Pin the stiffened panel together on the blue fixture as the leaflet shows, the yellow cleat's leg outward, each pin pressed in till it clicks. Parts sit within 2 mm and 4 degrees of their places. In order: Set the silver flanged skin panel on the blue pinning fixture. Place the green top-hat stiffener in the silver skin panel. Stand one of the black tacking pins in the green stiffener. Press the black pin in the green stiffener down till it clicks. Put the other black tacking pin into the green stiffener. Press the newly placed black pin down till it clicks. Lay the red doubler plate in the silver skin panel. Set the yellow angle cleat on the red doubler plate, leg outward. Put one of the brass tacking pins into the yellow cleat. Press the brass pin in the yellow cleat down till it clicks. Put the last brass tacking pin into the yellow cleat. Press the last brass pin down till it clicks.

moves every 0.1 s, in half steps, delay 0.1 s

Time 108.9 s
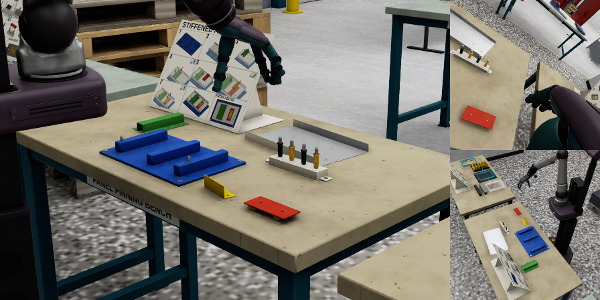C519 R505586600500600500586500551096t515488623i521606624m504606625r487607622l472604602e422479611

hold
Rt500499499i500502499
Rt500492497i500509496m500505498r500503499
Rt498485492i500518489m500512493r500509495l499505497
Rt500481488i500521486m500520487r500515490l499511492
Rt500484488i500514489m500514489r500516488l498517485
Rt500490491i500509492m500510492l499513488
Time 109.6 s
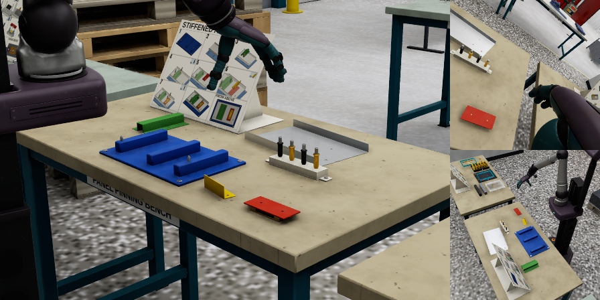C519 R505586600500600500586500551096t514473616i521621615m504619618r487616617l471610599e422479611

Rt500496494m500506494r500508493
Ri500502497r500506495l499504495
Rt501501500i500499500m500501499r500503498
R496504509499500502500l500502498
R495510524498498504500r500499501l500501499
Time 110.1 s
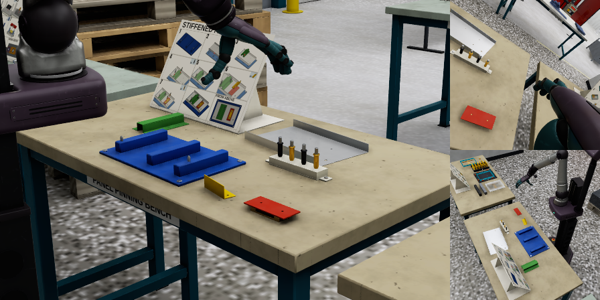C519 R505586600500600500586500551096t515464606i521629607m504630608r487630605l470622587e422479611

R489522547495496507500t500501501r500498501
R483534573494494510500t500505504i500497502m500498501r500497502l501499502
R479544595493494512500t500501501i500499501m500499500
R475552611493492512500t500507505i500495503m500497502r500498503l501498502
R473556619491492511500t500500501i500501500m500501500
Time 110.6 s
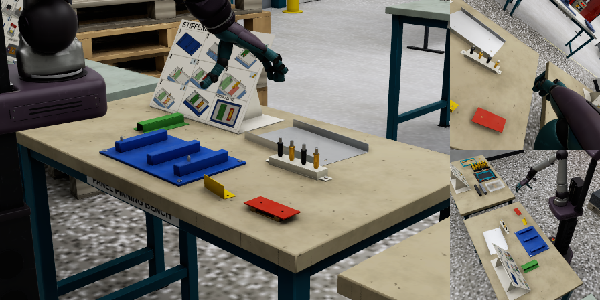C519 R503592610494600497584506553096t515468609i521627609m504628610r487627607l470622587e423479614

R472558622492492510500t500506504i500497502m500498501r500497502l501498502
R472558622495492507500t500499500i500498502m500496503r500498501
R470558622498490504500t500502501i500498501m500499501r500497502l501498502
R468558621501490498500t500509505i500495503m500498501
R469558619504490495500t500501501i500501500m500501500r500498502l501498502
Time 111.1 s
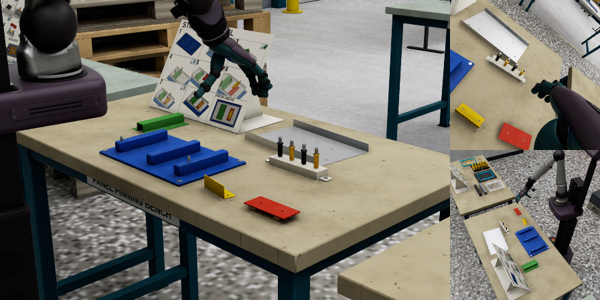C519 R497604636488599492580515558096t515471612i521624612m504625612r487624610l471620589e429479617

R469558619505492493500t500503502i500498501m500498501
R469558619508492490500t500495498i500498503m500497504r500498502l500498502
R469556615511492489500t500499500i500497503m500496504
R470550606512492487500i500497503m500496504r500497502l500498502
R475540587512494487500t500503501m500499500
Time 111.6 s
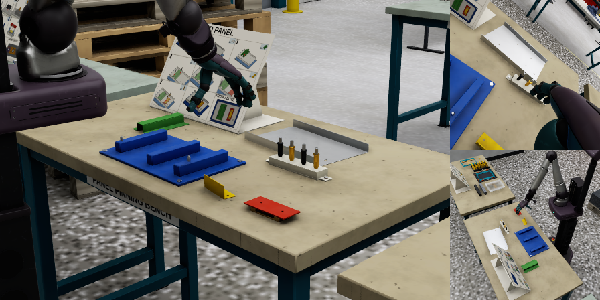C519 R491617662493600494577509564096t515473614i521620615m504622615r488621613l471617592e446488608

R481530568509496489500t500506503i500494503m500497501
R486518544507496492500t500501501i500499501
R493508523t500503501i500497501
Rt500498499i500502499m500501500
Rm500500501
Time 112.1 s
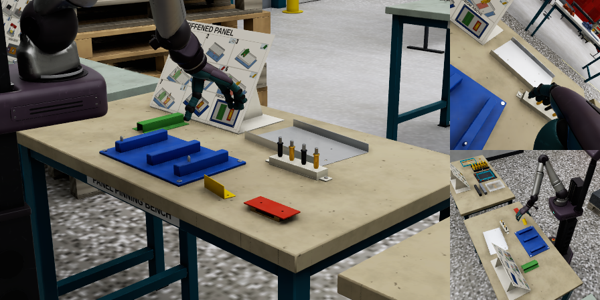C519 R487624676500600500575500567096t515477617i521616618m504618617r488619614l472615594e462503600

R498500499
hold
R500500500
R511502511
R525506523500496500500
R545510542500494500500
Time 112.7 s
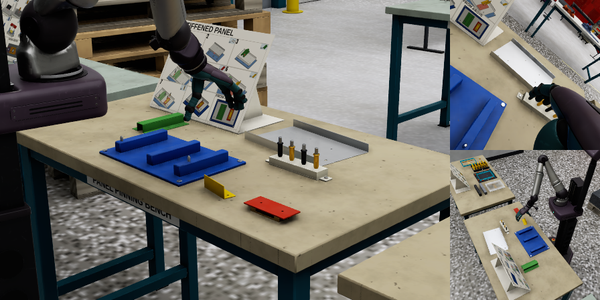C519 R488624677500600501574500567096t515476616i521618617m504619618r488619614l472615594e463503601

R561514557500490500500e539512559
R575516571500490500500e545514575
R584516580498490499500e544516587
R589516584498492499500
R591518584500494500500
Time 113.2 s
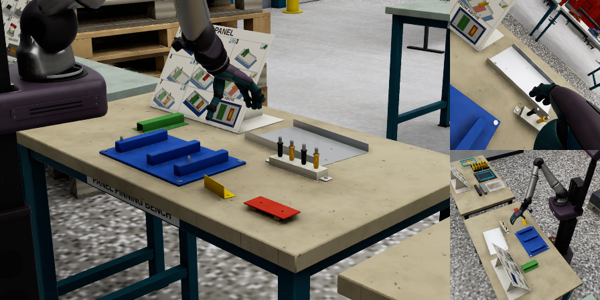C519 R501627689499600500570500571096t515476616i521618617m504619618r488619614l472615594e471506614

R591518584
R591518584500500500500
R591520584500504500500
R591520584501508498500
R591524584501512498500
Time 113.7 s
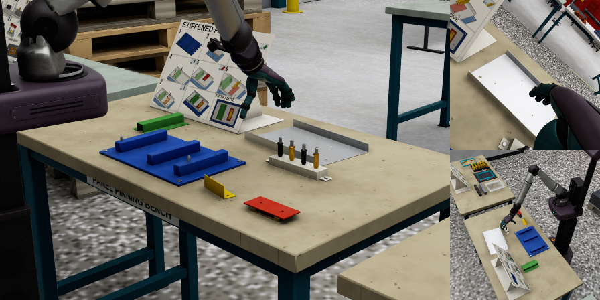C519 R521632707498600499569502573096t515476616i521618617m504619618r488619614l472615594e476509642

R590532582499514497500
R586542580499518497500
R581550576499520497500
R569556565501520498500
R555558550501518498500
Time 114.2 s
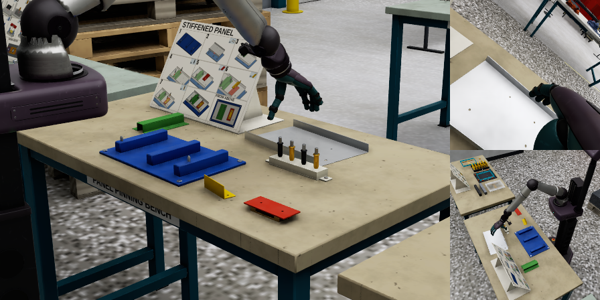C519 R540640725498600499576502565096t515476616i521618617m504619618r488619614l472615594e470521678

R538550533500514500500
R525540519500510500500
R512522507
hold
R502502496501502498500
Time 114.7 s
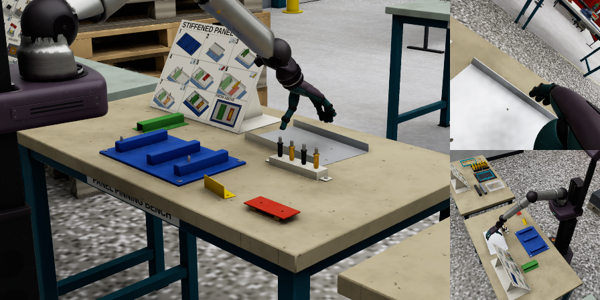C519 R549650733498600499582502558096t515476616i521618617m504619618r488619614l472615594e467538692

hold
hold
hold
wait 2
R499496493
hold
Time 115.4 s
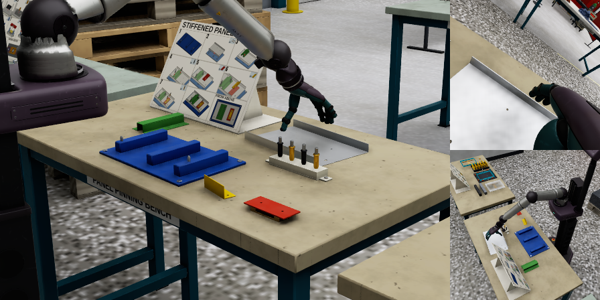C519 R549650733498600499582502557096t515476616i521618617m504619618r488619614l472615594e468538692

hold
hold
hold
R499510497t500498499i500502499m500502499r500502499l500502499
R499522497t500496498i500504497m500504497r500503497l500503497
R497540497e506534507
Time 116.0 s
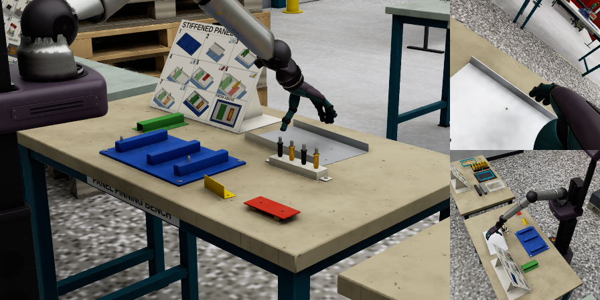C519 R549650733498600499582502557096t515475616i521618617m504619618r488619614l472616593e468538691

R497550497t500496498i500504497m500503497r500504497l499503497e509542506
R497552497m500502498r500503498e512544503
R499544497t500497497i500504497m500504497r500504497l499504496e514538497
R501534498t500497497l499504496e512532496
R500526496t500496495i500505495m500505495r500505495l498506493e508524497
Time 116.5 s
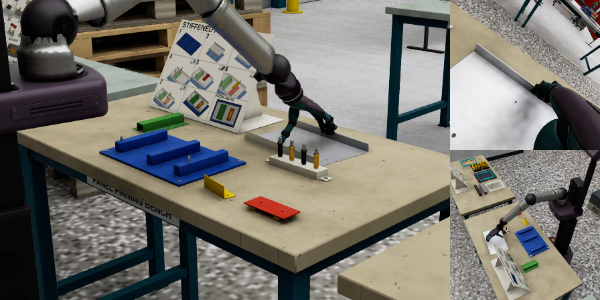C519 R549660733498600499582502557096t515469612i521624613m504624613r487625610l471619591e470545691

R499516497500500500500t500495495i500504495m500505495r500505496e504520502
Rt500495495e502512501
Rt499494494m500507496
Rt500493493i500502499m500508496r500502498
R498510495t500492493m500509496r500503498
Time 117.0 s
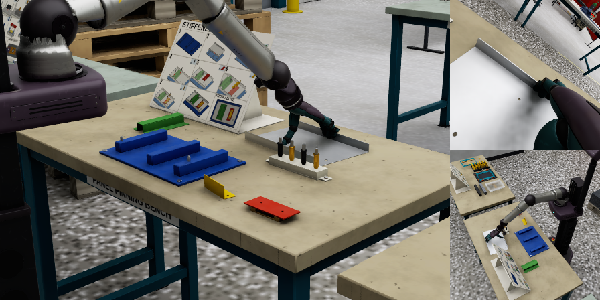C519 R549663733499600500582501557096t515469610i521628607m504626610r487629606l470624585e471548691

R498514495t501490492m500509495
Rt501489492i500502499m500510495r500503498
Rt501489491m500511494
R495510496t501488490
R495506496t501487490i500503499m499512494r499503497
